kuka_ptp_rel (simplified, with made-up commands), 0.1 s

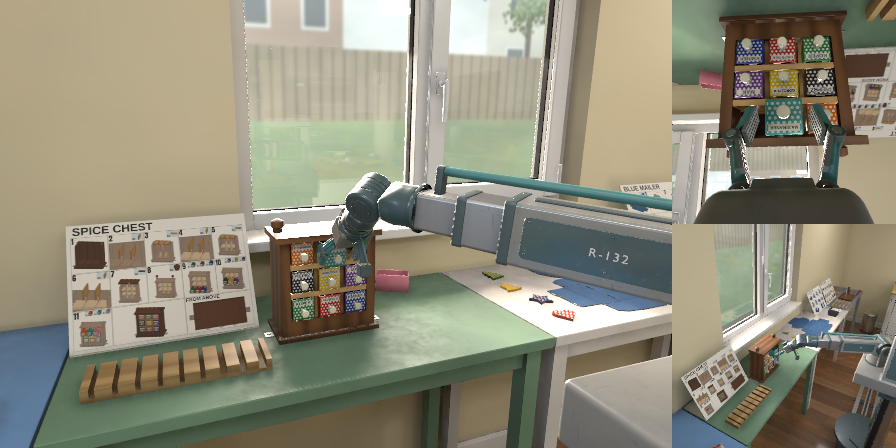R joints -36 94 53 53 -29 -57 -138, 674 331 1016, 72 1 -69, -2 100 0, 66. Torso joints 640. Base. Camera -250 652 1318, 92 -31 -23, -32 -95 0

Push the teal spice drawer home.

PTP_REL {A1 -0.11, A2 -0.08, A3 0.0, A4 0.0, A5 -0.33, A6 -0.04, A7 0.38}
GRIP(28.5)
